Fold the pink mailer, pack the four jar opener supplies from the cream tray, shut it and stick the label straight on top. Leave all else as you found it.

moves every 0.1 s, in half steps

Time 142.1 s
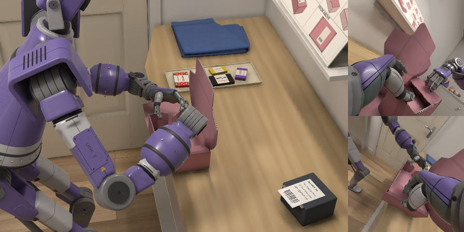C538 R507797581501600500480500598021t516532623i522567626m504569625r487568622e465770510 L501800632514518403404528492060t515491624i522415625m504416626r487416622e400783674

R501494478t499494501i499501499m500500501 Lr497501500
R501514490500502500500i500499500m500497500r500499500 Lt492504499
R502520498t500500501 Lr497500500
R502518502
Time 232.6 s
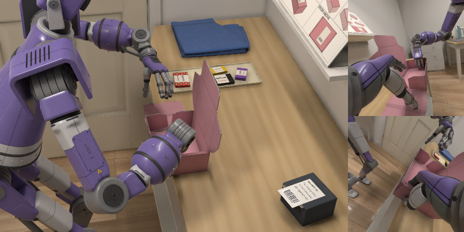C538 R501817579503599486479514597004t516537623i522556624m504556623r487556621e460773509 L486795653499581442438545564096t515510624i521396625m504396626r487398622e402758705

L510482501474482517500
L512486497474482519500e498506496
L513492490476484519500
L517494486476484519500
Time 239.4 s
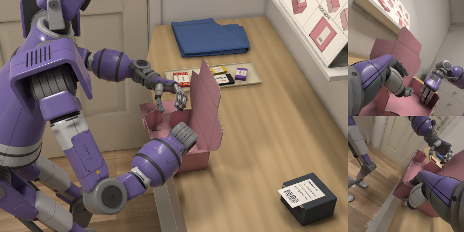C538 R501816580501600494477506597006t515538623i521557625m504559624r487559621e459773508 L499792631506535407408539509037t515478625i521427625m504425625r487425622e403775688

R501500494510498503500 L500486498528514481500t500496500i500505500m500505500r500505500e520476532
R502500498508498501500m500497499r500498500 L498486498528514481500t500497500i500505500m500503500r500503500
R500500500t501510497i500490496m500496499 L498488496528514483500t500496499
Rt501511497 L500486496528516483500t500499500i500501500
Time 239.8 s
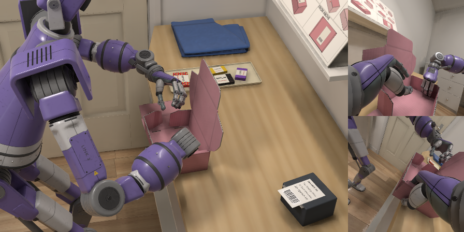C538 R501816580500600500476500597005t515537623i521557625m504558624r487558622e457773506 L499790630503554416416547527027t515474624i521433625m504432625r487431622e407770695

Rr501498499 L500488496528516483500t500497500i500502500m500501500
L503490488528514483500t500501500i500499500
L505492477528514481500i500499500
L512498464528514481500t500501500i500499500
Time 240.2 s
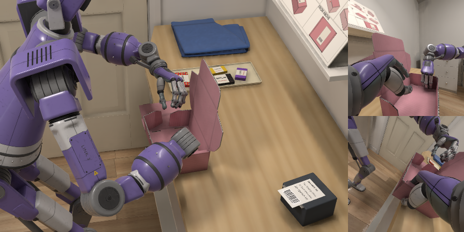C538 R501816580500600500476500597005t515537624i521556625m504557625r488558621e457773506 L499788628502570429427550546026t515474624i521433625m504433625r487432622e413766698

L517504452526514483500
L521506441526514483500
L523506435528514483500
L523508433528514481500
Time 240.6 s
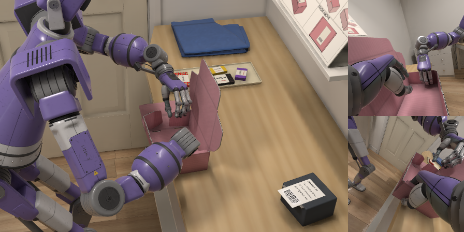C538 R501816580500600500476500597005t515537624i521556625m504557625r488558621e458773506 L503790619505581442437548562026t515474624i521432625m504433625r487432622e424767696

L523510435528514481500
L523510433526514483500
L523512437524512485500
L523516435521510486500
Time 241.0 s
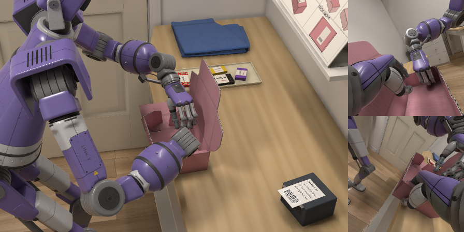C538 R501816580500600500476500597005t515537624i521556625m504557625r488558621e458773506 L509793603511591460452540578026t515474624i521432625m504433625r487432622e437769687

L521518439515508490500
Rt500511496r499500500 L520520441511506493500
L520520443511504493500
L514514460
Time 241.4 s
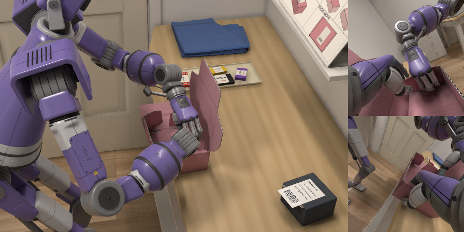C538 R501816580500600500476500597005t515537623i521556625m504557625r487558621e458773506 L514797591515594469458535584026t515474624i521432625m504433625r487432622e445772677

L506504485502502498500
hold
hold
hold
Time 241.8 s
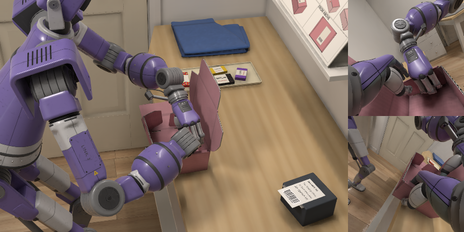C538 R501816580500600500476500597005t515537623i521556625m504557625r487558621e457773506 L515798589516594470459534585026t515474624i521432625m504433625r487432622e447772675

hold
R498500500
R496500498
hold
R500500500
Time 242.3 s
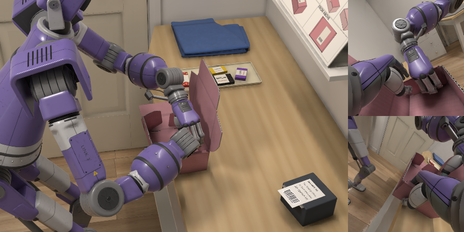C538 R501816579500600500476500597005t515537623i521556625m504557625r487558621e457773506 L515798589516594469459534585026t515474624i521432625m504433625r487432622e447772675

hold
hold
R500500500 L498510502
L498518504
L498518504
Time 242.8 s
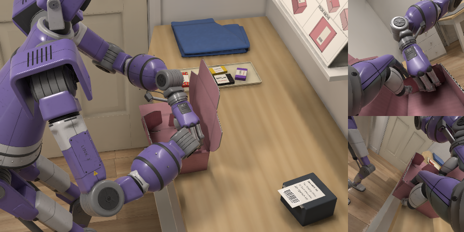C538 R501816579500600500476500597005t515537623i521556625m504557625r487558621e457773506 L514800589516594469459534585026t515474624i521432625m504433625r487432622e446773676

L500512502
L498512502
L498516502
L498520502i500501500
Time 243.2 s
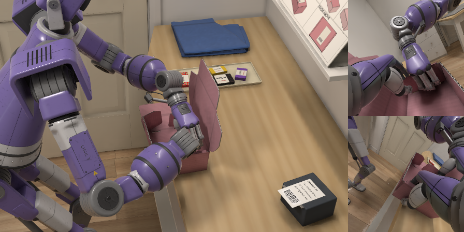C538 R501816579501600500476500597005t515537623i521556625m504557625r487558621e457773506 L514801590517593468460536584027t515474624i521431625m504433625r487432622e445773676

L498522504i500502500
hold
Li500504500
L500520500
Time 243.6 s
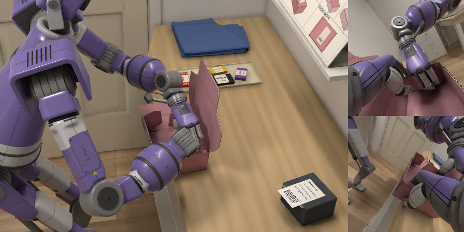C538 R501816579500600500476500597005t515537623i521556625m504557625r487558621e457773506 L514801590517593468460537584027t515474624i521430625m504433625r487432622e444773676

Li500505500
Rt500508497i500492497 Li500506500
Rt500503499i500497499m500499499
Rt500499500i500501500m500501500r500501500 Li500506499
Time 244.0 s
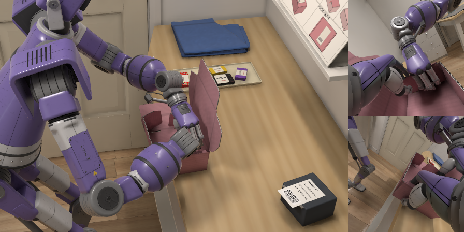C538 R501816580500600500476500597006t515536623i521557625m503558625r487558621e457773506 L514801590517593467460537584027t515474624i521431626m504433625r487432622e445773676

Rt500499500i500502500m500502500r500502500 Li500506499
Rt500499500i500502500m500502500r500503500 Li499507499
Rt500498500i500502500m500503500r500503500
Rt500494500i500506500m500506500r500506500
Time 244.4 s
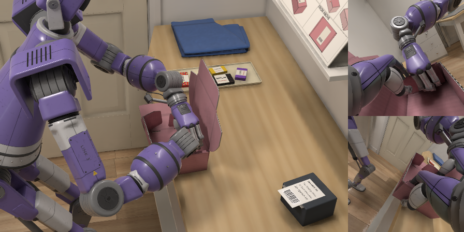C538 R501816580500600500476500597013t514534624i521561626m503561625r487562621e457773506 L514801590517593467460537584027t515474624i521431626m504433625r487432622e445773676

Rt501492500i499508499m500507500r500507500 Li500508499
Ri499508499
Rt500497501i499506500
Ri500501501
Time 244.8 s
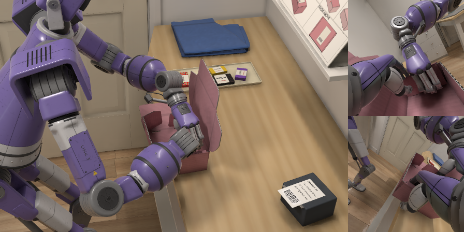C538 R501816580500600500476500597028t515526624i520570625m503568625r487568621e457773506 L514801590517593467460537584027t515474624i521431626m504433625r487432622e445773676

Ri501498501m501500501 Li499509498
R502500500r501500500
R502496500m501499500
R502494500
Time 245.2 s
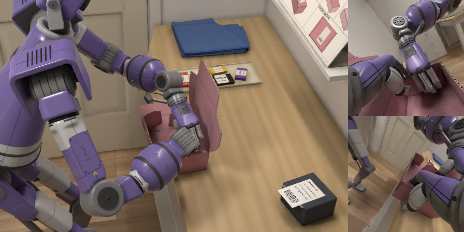C538 R501816580500600500476500597027t515526625i521568626m504568626r488568621e457773506 L514801589517593467460537584026t515474624i521432626m504433625r487432622e445773676

Li500509498
Lm499499500
Rm500499500
hold
Li500510498m500498500
Rm499498499
Lm500499501
R502500500 Li499510498
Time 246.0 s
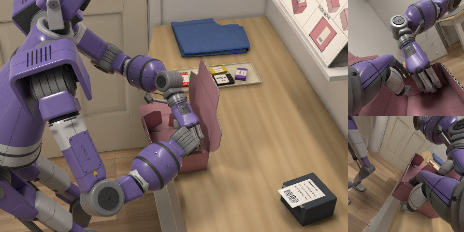C538 R501815580500600500476500597027t515526625i521568626m504568625r488568621e457773506 L515801589517593467460537584027t515474624i521432625m504432625r487432622e445773676

hold
Lm501499501
hold
Lm501498501
R502500500502500502500t500506500i500493500m500499500r500495500 Li499511498
R502500500508500503500m501500500
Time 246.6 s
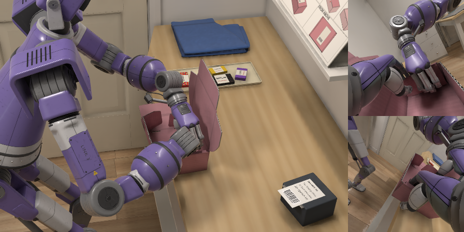C538 R501815580500600500476500597026t515527625i521568626m504567625r488568621e458773506 L514801589517593467460537584026t515474624i521432625m504433625r487432622e445773676

R502502498512500503500t500506500i500498499r500495500
R504502496514500502500t500505500r500495500
R504500498515500504500t500505500r499500500
R502500498513500505500t500505500 Lm499497500
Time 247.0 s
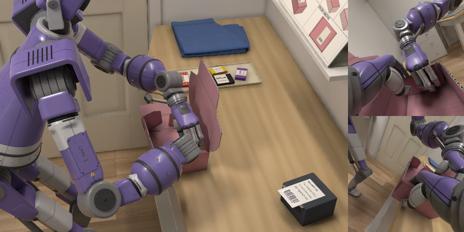C538 R501815580497599511476489596017t515534625i521565625m505567625r487563622e455773505 L514801589517593467460537584026t515474624i521432626m505433625r487432622e445773676

R502502500510500503500t501507498i499497500m500498500r500498499 L499512506t500499500i500506498m499499500r500501500
Rt502521491i499489497m500494498r501496499 L497494508
Rt505534482i499481493m500490496r501494498 L495478525506500503500t500501500
Rt504531482i499481492m500491496r501493498 L489470548508504503500t500501500
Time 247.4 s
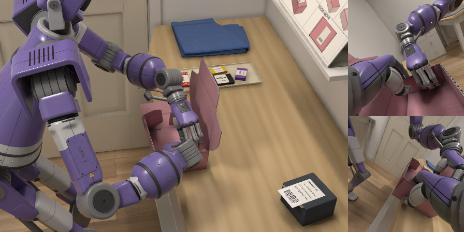C538 R501815580496599516476484596004t516543622i521562625m505563624r488562622e455773505 L514799592516594469459534585023t515473624i521437624m504432625r487433622e445772678

Ri499479491m500492497 L482474572513506505500i500497501
Rt504529484 L478482587515508506500i500495501
Rr500494498 L477490595517510508500t500498500i500497501m500501500
Rr500494498 L479496599519512510500t500493499i500502500m500502500
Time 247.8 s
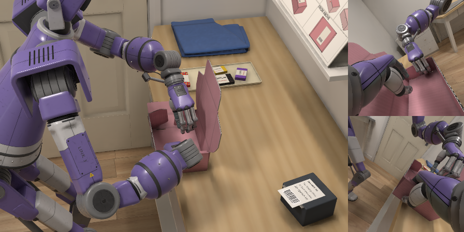C538 R501815580496599516476484596003t516543622i520562625m504561624r488560621e455773505 L509795610511597479463524590025t515474624i521434625m504432625r487433622e442764690

L481502597521512512500t500498500i501500500m500501500
L483508599526512513500t500501500i500499500
L484512592523512511500
L486514586517510510500
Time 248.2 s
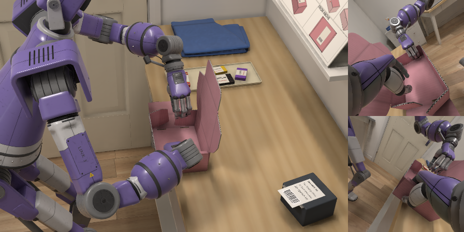C538 R501815580496599516476484596003t516543622i520562625m504561624r487560621e455773505 L505796628503600493469508595023t515471624i521434625m504434625r487433622e439756698

L487512564511506507500
L493506529
Rt502529484
hold
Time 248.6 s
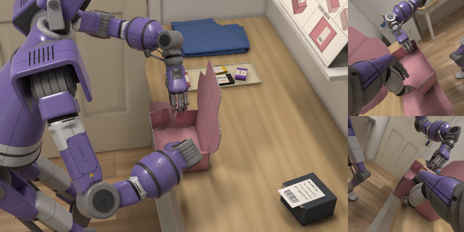C538 R501815580496599515476484596003t516543622i520562625m504561624r487560621e455773505 L503798639499600499472501596024t515472624i521434625m504434625r487433622e437754701

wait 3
R498500500
hold
Rt502528485i500478491
hold
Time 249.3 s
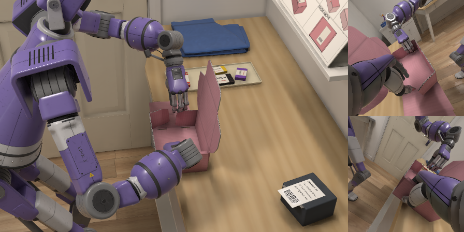C538 R501815580496599515476484596003t516543622i521562625m504561624r487559621e454773505 L503798639499600499472501596024t515472624i521434625m504434625r487433622e437754701

hold
L518506500500510500500
L534514502500518500500t500498500i500501500m500502500r500502500
L530524501500516500500t500497500m500501500
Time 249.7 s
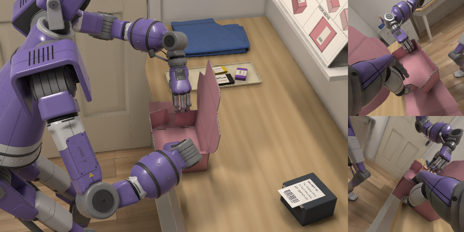C538 R501815580496599515476484596003t516543622i523561625m504561623r487559621e454773505 L507799639499600499479501598023t515472624i521434625m504434625r487433622e441755699

L514530500500508500500t501488497i500506499m501504499r500502500
Rt500528485 L502534500t500499500i500499500m500501500e503504494
L500534500t500494498i500503499m500503499r500505500
L500528500t499504502i500499501m500501501r500502500
